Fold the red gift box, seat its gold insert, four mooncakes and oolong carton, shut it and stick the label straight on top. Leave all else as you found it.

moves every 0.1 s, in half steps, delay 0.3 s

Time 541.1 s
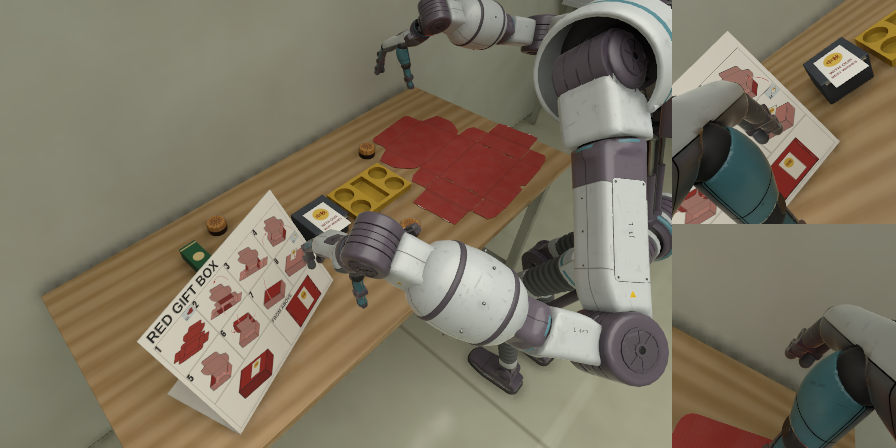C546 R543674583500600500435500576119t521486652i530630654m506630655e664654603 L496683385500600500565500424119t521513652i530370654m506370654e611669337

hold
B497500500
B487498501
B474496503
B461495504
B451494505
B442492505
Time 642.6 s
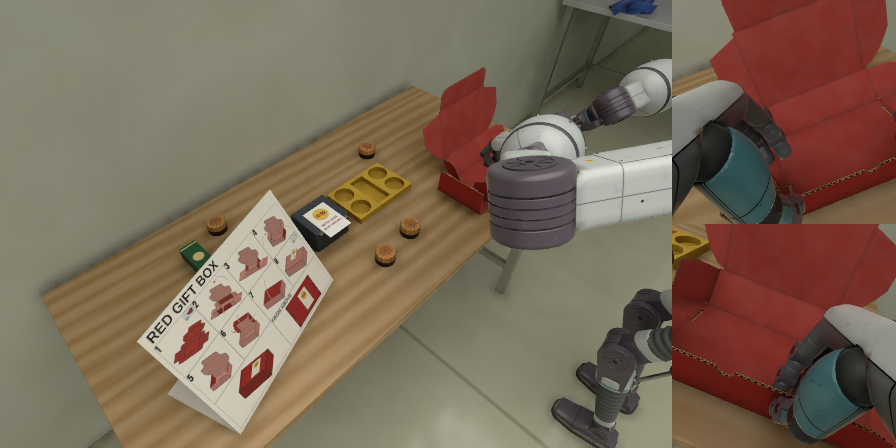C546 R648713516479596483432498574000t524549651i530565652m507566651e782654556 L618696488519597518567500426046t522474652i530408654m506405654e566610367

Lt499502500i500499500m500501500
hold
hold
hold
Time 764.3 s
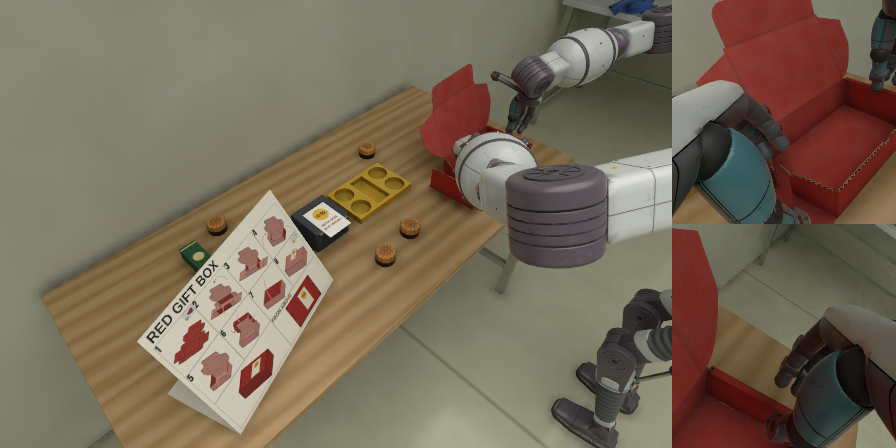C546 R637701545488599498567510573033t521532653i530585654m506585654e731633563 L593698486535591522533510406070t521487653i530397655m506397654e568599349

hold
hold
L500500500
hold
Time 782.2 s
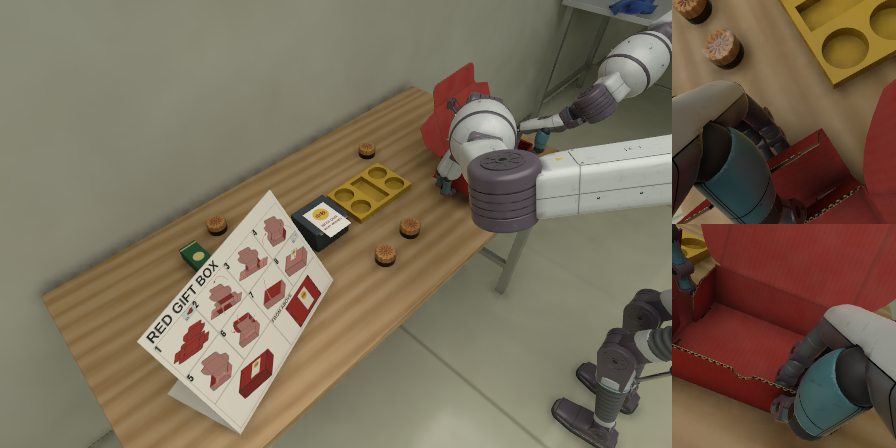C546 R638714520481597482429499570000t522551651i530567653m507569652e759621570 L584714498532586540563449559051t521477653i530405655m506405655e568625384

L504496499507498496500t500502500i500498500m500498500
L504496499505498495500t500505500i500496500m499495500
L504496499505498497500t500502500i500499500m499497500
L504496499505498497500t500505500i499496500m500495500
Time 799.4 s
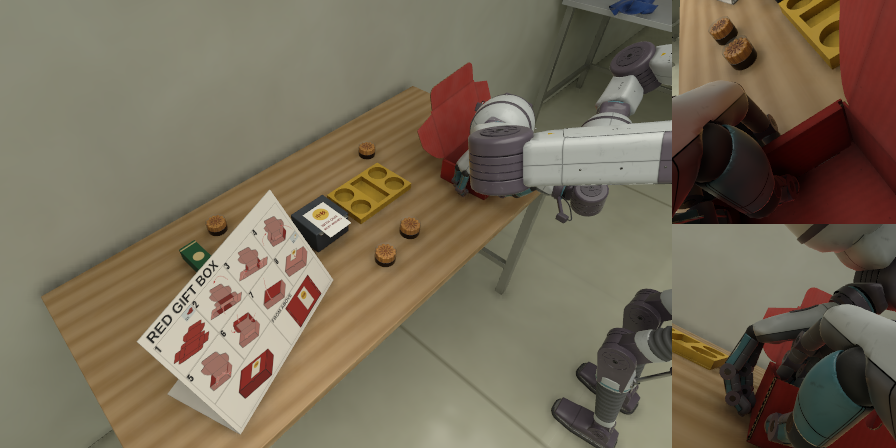C546 R609714491438566543453425547037t522533653i530597656m506584654e714657545 L594723502505599515574487566008t523452652i530426654m506421653e575630413

R492534512i499468494
Ri498465493 Lm500501500
Ri498462492 Li500507498
Ri498460491 Lt499493498
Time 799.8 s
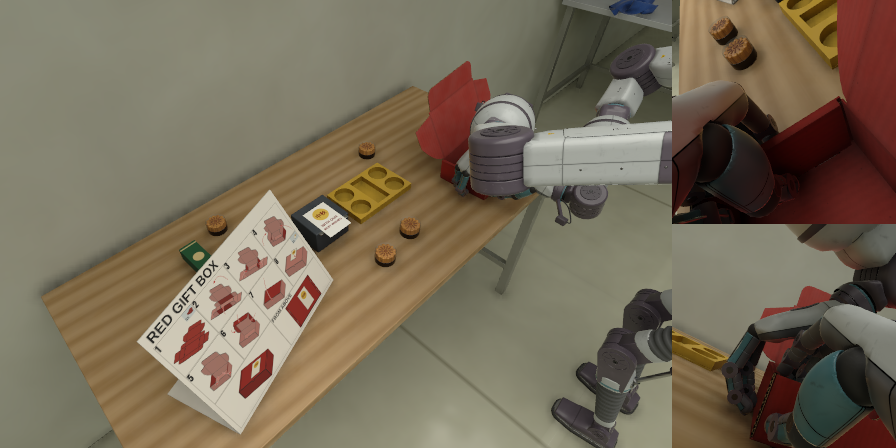C546 R609714491437565543454424546038t522533653i531599656m506584654e714658545 L594723502505599515574487566008t524451652i530425654m506421653e575630413

R495532511i499458489 Lt499490496i500509497m500502499
R497520510i500456488e496492505 Lt501479491i499516494m500505498
R498508508i500455487e497486510 Lt502472487i499521492m500508497
R499496502i499456486e499484510 Lt502472487
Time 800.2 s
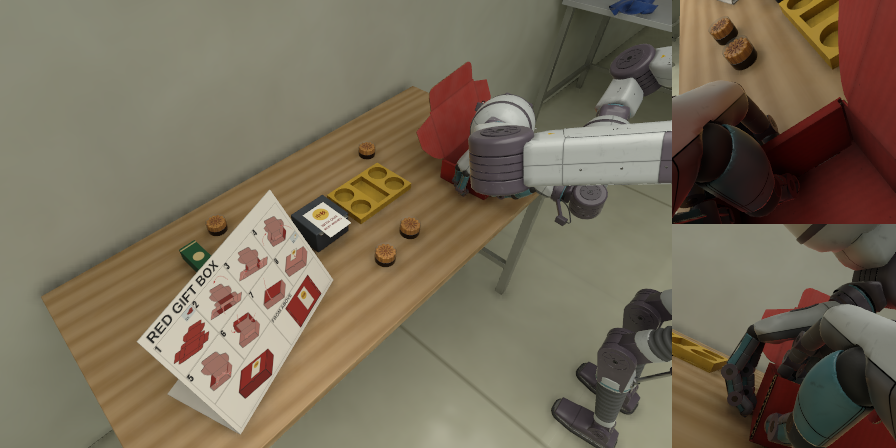C546 R609714491437564543455424546037t522533653i530597656m506584654e714658545 L594723502505599515574487566007t524451652i530425654m506422653e575630413

R505488495e502484509 Li500522491
R512482493i498464485e504484509 Lt503472487
R518474495i500487494e509484513 Lt502475489i500519493m500503499
R540470497i499495497e522484519 Lt502479491i500515495m500501500
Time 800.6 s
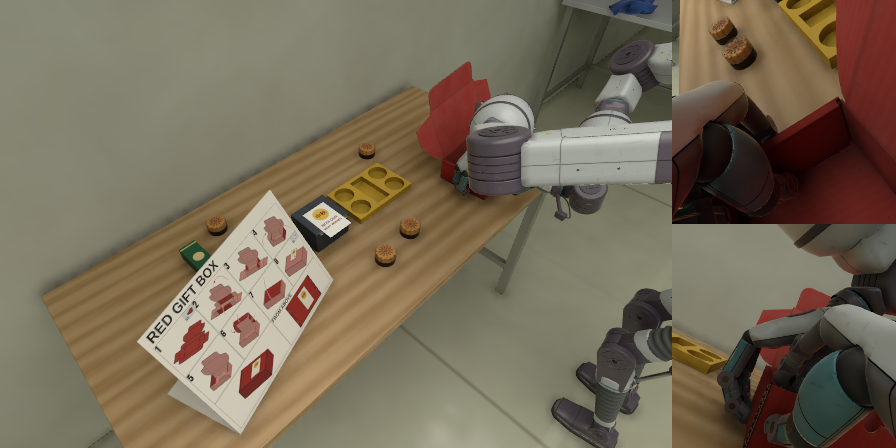C546 R609711492440567543452427548023t522532653i530567650m506584655e714655547 L594723502505599514574487566003t523450651i529426654m506426652e574630413

R565468500t499502500i498500499e549496524 Lt501485495i500510497m500501500
R581470516i499510504e589510529 Lt500495499i500504499m500501500
R583470532498498499500i500521508e609510533 Lt500499500i499500500
R571470543495498496500t500499500i501521507m500501500e601486539 Lt500500499m500500499
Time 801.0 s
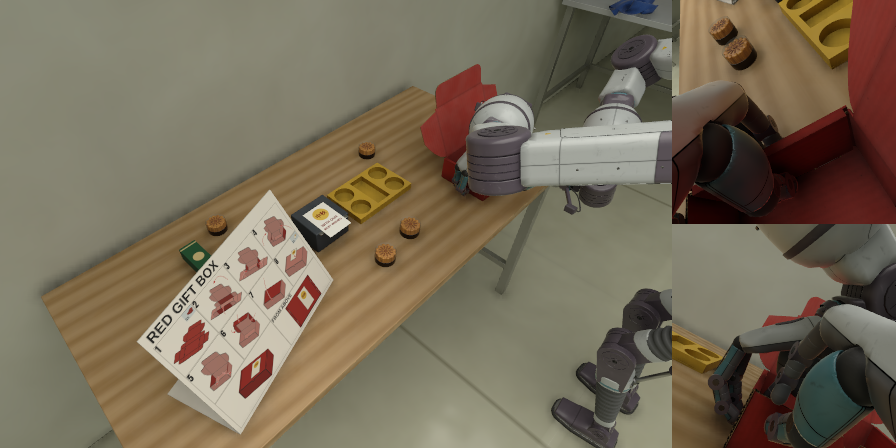C546 R615706491441569542450428548018t522532653i529558646m506583654e716653549 L594723502505599514574487566004t522450652i530426654m506425652e574630413

R554472544491498493500t500501500i501513504m500499500e580462541 Lt500498499m500501499
R533474545488496490500t500497500i500508501m500503500 Lt500498499
R520482541485494487500t500500499i500502500m500499500 L500500500t500500499i500499499m500499500
R514484539483494487500t500497500i500504500m500503500 L501488498t500504499i501495499m500494500
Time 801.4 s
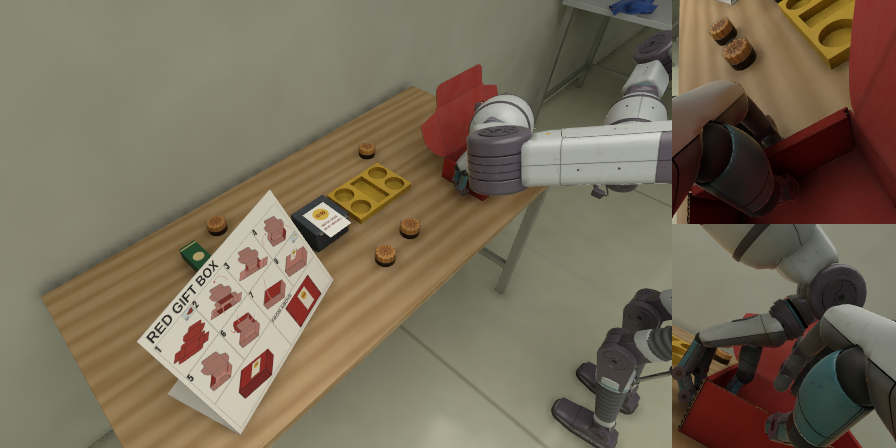C546 R631699499442572539448431550030t521532653i530582655m506584655e738650558 L594723502505599514574486566008t522453652i529425654m506424652e574630413

R514484539483494487500t500499500i500501500m500501500e554442530 L500476500t500505500i501497500m500495501e494482498
R512482539483492487500t500496500i500504500m500504500e553438527 L500460500t500508500i500495500m500494501
R512482539483492487500t500499500i500501500m500501500e556438524 L500450500t500508502i500496501m500495502
R512484539481494486500t500496500i500504500m500504500e557442520 L500436500t500510502i500493501m500492502
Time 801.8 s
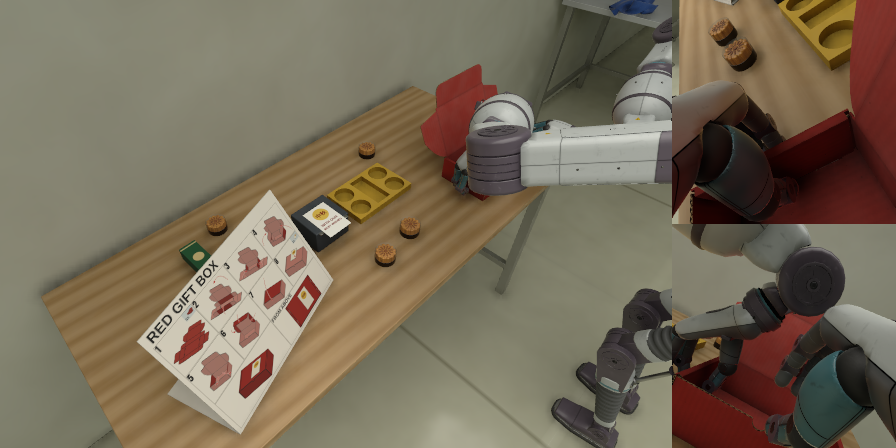C546 R634696506447579530441440554034t521531653i530586655m506585655e747642562 L594721502506599515574486566013t522455651i530423654m506421652e574630413

R511484541481494486500t500499500i500501500m500501500e555442518 L500424500t500506501i500496500m500495501
R513486541483492487500t500496500i500504500m500504500e556442514 L500412500t500507500i500494500m500493500
R515486544483490487500t500499500i500501500m500501500e561442511 L500414500t500508500i500492500m500492500
R517490550480488488500t500496500i500504500m500504500e573440508 L500440500t500507500i500494500m500494500
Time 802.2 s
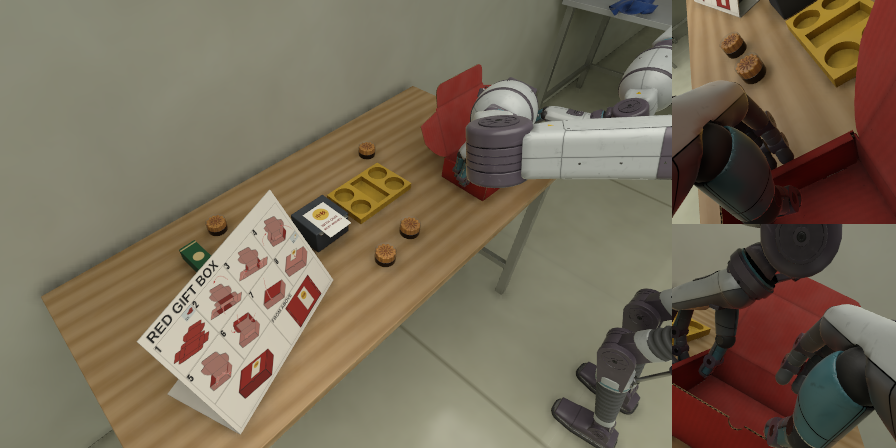C546 R637692514455588515432455558041t521527653i530589655m506589655e761627568 L594708502505599515574486566032t522466653i530416655m506412654e572622411

R522500560479484488500t500499500i500501500m500501500e582440502 Lt500505500m500498500
R528510570476478489500t500496500i500504500m500504500e592440497 Lm500501500
R530514577474472490500t501499500i500501500m500501500e587438493 Lm500502500
R533518582474470490500t501495500i500503500m500504500e566434494 Lm500503500
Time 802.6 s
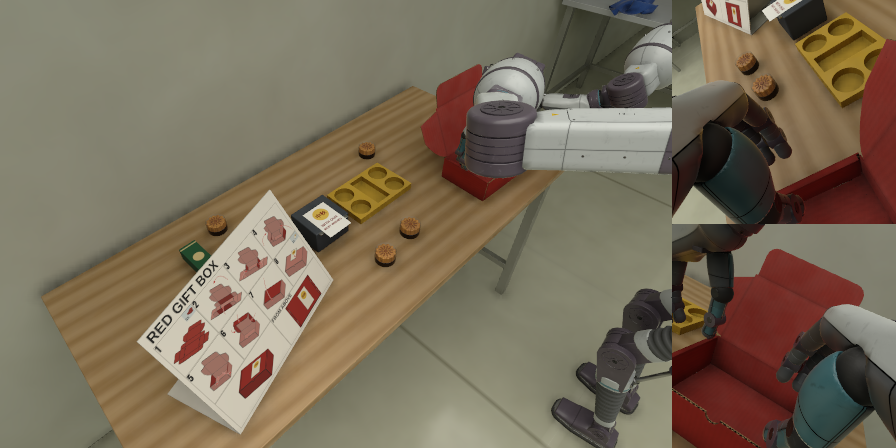C546 R641691523462592500424468556047t521525653i530592655m506592655e775615570 L594695502505599515574486566047t522474653i530409654m506405654e570616410

R532516580474472490500t500498500i500501500m500501500e543434495
R525512565479478492500t500496500i500504500m500504500e515440498
R517510549485482496500t500494500i500506500m500506500e491442502
R512512537487486494500t500492500i500508500m500508500e469434506
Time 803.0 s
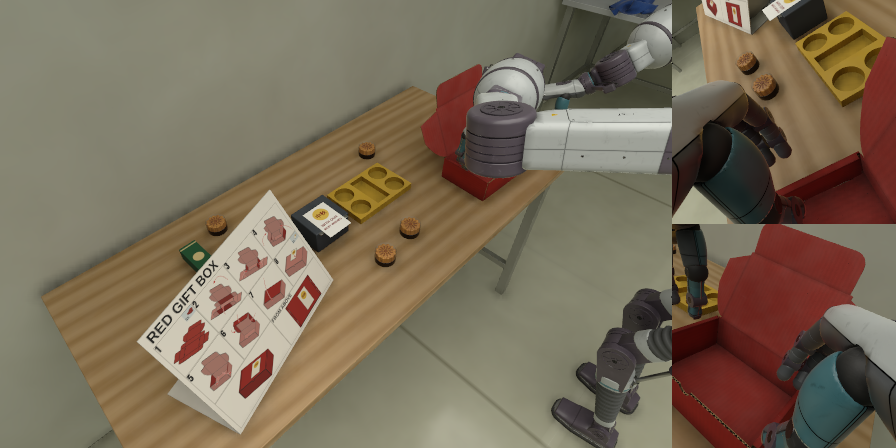C546 R647694536469593480413481546053t522521653i530595655m506595655e787606569 L594696502506599514574486566046t521475653i530409654m506408654e570616411

R511510534487486494500e448414506
R510504532e445414503
R505500520e465446500
Re485480500
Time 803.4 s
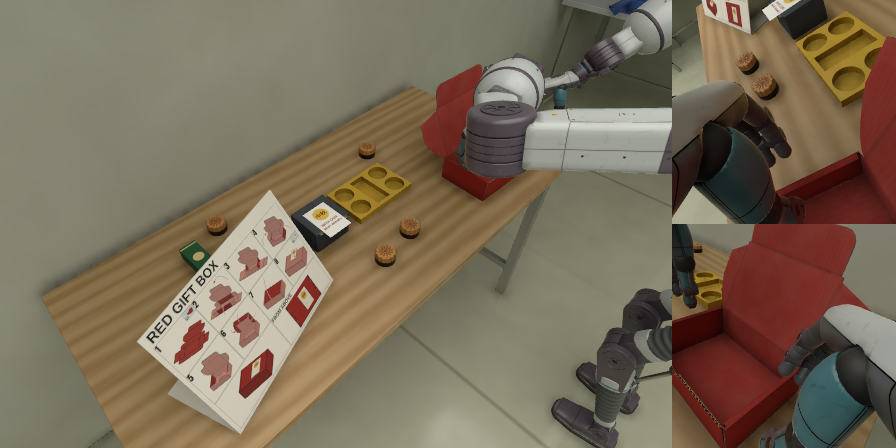C546 R652696546477591464407490535069t521514653i530603655m506603655e784590569 L594696502506599514574486566046t522475653i530409654m506409654e570616411

R502502499
hold
hold
hold
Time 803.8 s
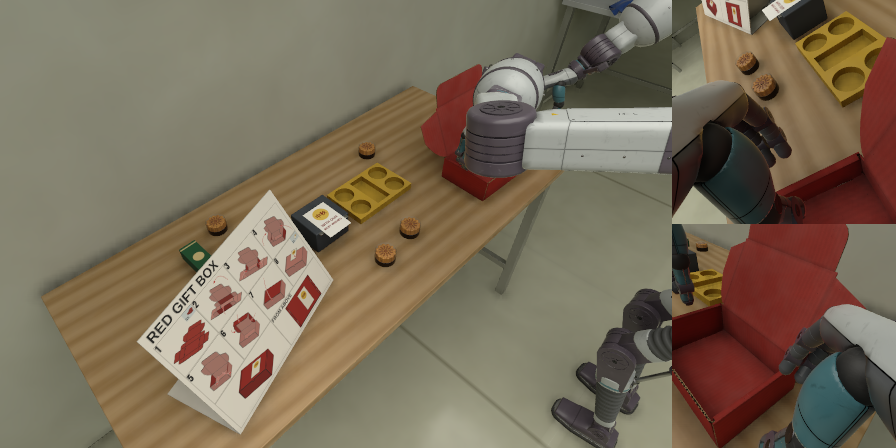C546 R652696548478590463406491534070t521513653i530603655m506604655e780583569 L594696502506599514574486566046t522475653i530409654m506409654e571616411

hold
R501502498 L500498500
R501502498 L500496500
hold
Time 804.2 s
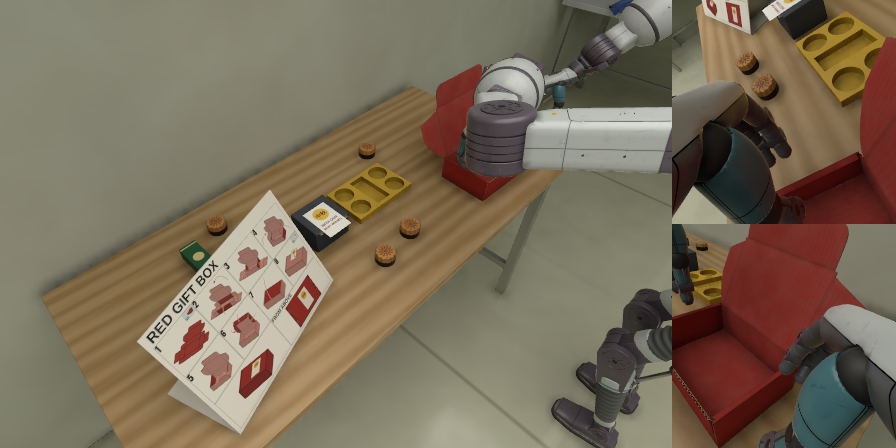C546 R652696548478590463406491534070t521513653i530603655m506604655e780582569 L594696502506599514574486566046t522475653i530409654m506409654e571616411

hold
hold
R526490503505508497500e567540492 L487504496500516500500t500502500i500498500m500498500
R554478507510518493500e622576478 L473506494499530502500
R578472512515524492500e643582465 L465504490499538502500t500504500i500497500m500496500
